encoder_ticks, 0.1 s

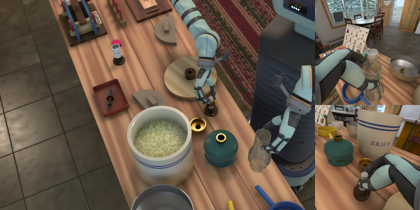R joints 37 68 -62 127 23 -49 127, 435 -144 73, 9 59 -80, 99 -15 0, 13, tips 13 26 105, 18 52 105, 3 52 105. L joints 52 24 -9 113 149 128 -143, 594 164 314, 41 -49 -77, -76 -65 1, 36, tips 13 -14 104, 18 -63 105, 4 -62 105. Torso joints 242. Base. Camera 1182 441 1367, -38 -45 -81, -66 75 -10
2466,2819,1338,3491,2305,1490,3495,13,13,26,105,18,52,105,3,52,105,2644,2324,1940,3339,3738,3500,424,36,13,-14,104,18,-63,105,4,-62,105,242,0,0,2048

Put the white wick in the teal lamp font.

2471,2827,1341,3502,2318,1481,3496,0,13,31,103,18,50,105,4,49,105,2644,2324,1940,3340,3738,3502,423,21,14,-25,102,18,-56,104,4,-59,105,242,0,0,2048
